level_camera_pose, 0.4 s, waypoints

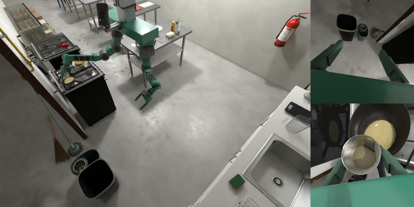R -1060 1146 1301, -46 88 -15, 41 36 84, 80. L -180 1108 847, -70 63 -34, -48 -6 88, 104. Base. Camera 2154, -2 79 61, 100 2 0
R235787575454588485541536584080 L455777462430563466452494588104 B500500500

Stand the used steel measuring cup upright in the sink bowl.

R257778574441580494508513599068
